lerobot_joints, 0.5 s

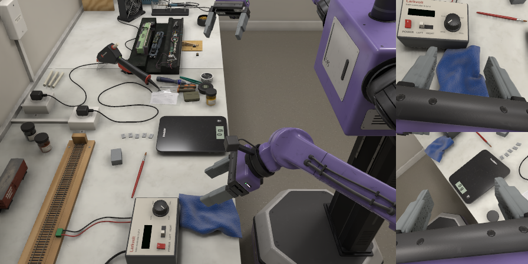R joints 142 86 53 131 112 58 -36, 426 -162 274, 29 76 -58, 87 -46 -16, 94. L joints 134 103 38 142 28 63 28, 471 308 130, 74 -9 -67, -13 -99 0, 72. Torso joints 661. Camera 493 819 742, 1 -75 -66, -100 -1 0
{"right_j1.pos": 141.6, "right_j2.pos": 85.5, "right_j3.pos": 52.8, "right_j4.pos": 131.1, "right_j5.pos": 112.2, "right_j6.pos": 57.7, "right_j7.pos": -35.5, "right_grip.pos": 100, "left_j1.pos": 133.8, "left_j2.pos": 103.3, "left_j3.pos": 38.0, "left_j4.pos": 141.6, "left_j5.pos": 28.2, "left_j6.pos": 63.3, "left_j7.pos": 27.9, "left_grip.pos": 77, "t1.pos": 661.1}

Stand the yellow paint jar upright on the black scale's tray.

{"right_j1.pos": 136.5, "right_j2.pos": 84.6, "right_j3.pos": 45.0, "right_j4.pos": 135.1, "right_j5.pos": 82.7, "right_j6.pos": 43.9, "right_j7.pos": -4.7, "right_grip.pos": 72, "left_j1.pos": 133.8, "left_j2.pos": 103.3, "left_j3.pos": 38.0, "left_j4.pos": 141.6, "left_j5.pos": 28.2, "left_j6.pos": 63.3, "left_j7.pos": 27.9, "left_grip.pos": 77, "t1.pos": 661.1}
